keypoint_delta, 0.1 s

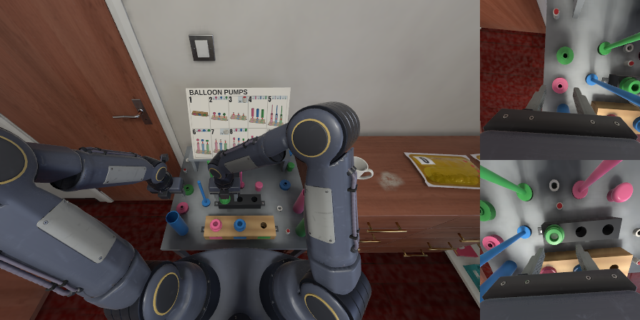R -54 640 317, 0 100 -1, 100 0 1, 62. L -260 620 326, 0 98 17, 100 0 0, 53. Base. Camera 743, 0 78 63, 100 0 0

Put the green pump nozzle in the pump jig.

R490504518498499502498500502 L500500500 B500500500
